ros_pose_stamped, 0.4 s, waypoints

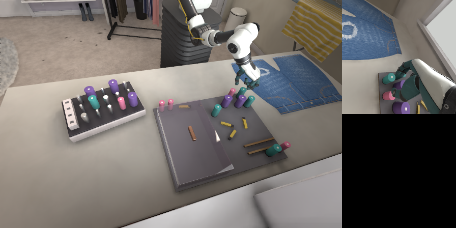R 665 -96 106, -1 1 -100, 71 70 0, 40, tips 15 19 124, 24 74 125, 6 74 125, -10 40 66, -21 39 60. Base. Camera 994 -689 621, -49 31 -82, 44 90 8
pose: {position: {x: 0.6653, y: -0.0963, z: 0.1064}, orientation: {x: -0.387, y: -0.922, z: -0.001, w: 0.004}}
gripper: {position: 0.0400}
thumb: {thumb_x: 0.0150, thumb_y: 0.0191, thumb_z: 0.1239}
index: {index_x: 0.0239, index_y: 0.0741, index_z: 0.1251}
middle: {middle_x: 0.0059, middle_y: 0.0741, middle_z: 0.1253}
ring: {ring_x: -0.0099, ring_y: 0.0403, ring_z: 0.0659}
little: {little_x: -0.0215, little_y: 0.0391, little_z: 0.0597}
base: {forward: 0.0000, left: 0.0000, turn_left: 0.000}

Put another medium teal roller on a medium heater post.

pose: {position: {x: 0.6703, y: -0.0763, z: 0.0947}, orientation: {x: -0.383, y: -0.924, z: -0.003, w: 0.001}}
gripper: {position: 0.0402}
thumb: {thumb_x: 0.0151, thumb_y: 0.0189, thumb_z: 0.1239}
index: {index_x: 0.0240, index_y: 0.0742, index_z: 0.1251}
middle: {middle_x: 0.0060, middle_y: 0.0748, middle_z: 0.1245}
ring: {ring_x: -0.0099, ring_y: 0.0400, ring_z: 0.0663}
little: {little_x: -0.0212, little_y: 0.0391, little_z: 0.0598}
base: {forward: 0.0001, left: 0.0000, turn_left: 0.000}
